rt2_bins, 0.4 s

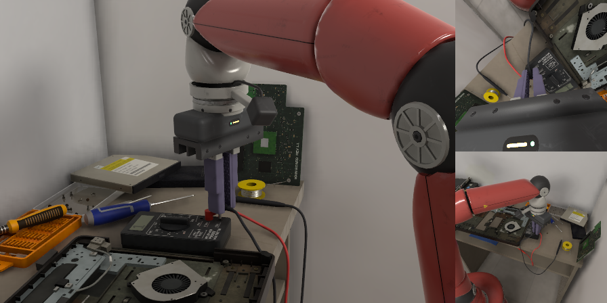R 452 56 804, 0 0 -100, -32 95 0, 9. Camera -128 364 1081, 83 -46 -31, -49 -87 -2

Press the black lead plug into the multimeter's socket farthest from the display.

0 128 127 120 128 128 128 255
